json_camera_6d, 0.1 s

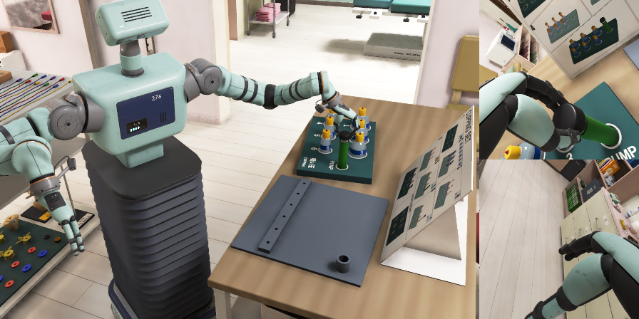R -382 176 1047, 4 84 54, 59 41 -69, 81, tips 13 -10 103, 18 89 104, 3 90 105. L 356 -87 1554, 3 84 54, -99 -3 11, 30, tips 13 -17 104, 20 -60 105, 6 -60 106. Base. Camera 925, -3 -85 -53
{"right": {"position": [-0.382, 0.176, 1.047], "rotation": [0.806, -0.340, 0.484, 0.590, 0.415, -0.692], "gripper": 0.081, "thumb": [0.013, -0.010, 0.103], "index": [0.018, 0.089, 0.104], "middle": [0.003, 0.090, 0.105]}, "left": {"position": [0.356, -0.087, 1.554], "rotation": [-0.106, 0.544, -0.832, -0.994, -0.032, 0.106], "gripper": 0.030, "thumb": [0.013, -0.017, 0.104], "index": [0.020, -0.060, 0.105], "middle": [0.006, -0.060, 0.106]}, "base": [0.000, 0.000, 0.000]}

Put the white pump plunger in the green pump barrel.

{"right": {"position": [-0.381, 0.176, 1.047], "rotation": [0.806, -0.339, 0.484, 0.590, 0.415, -0.692], "gripper": 0.081, "thumb": [0.013, -0.010, 0.103], "index": [0.018, 0.089, 0.104], "middle": [0.003, 0.090, 0.105]}, "left": {"position": [0.356, -0.078, 1.560], "rotation": [-0.107, 0.544, -0.833, -0.994, -0.036, 0.104], "gripper": 0.016, "thumb": [0.016, -0.046, 0.095], "index": [0.018, -0.045, 0.101], "middle": [0.005, -0.044, 0.101]}, "base": [0.000, 0.000, 0.000]}
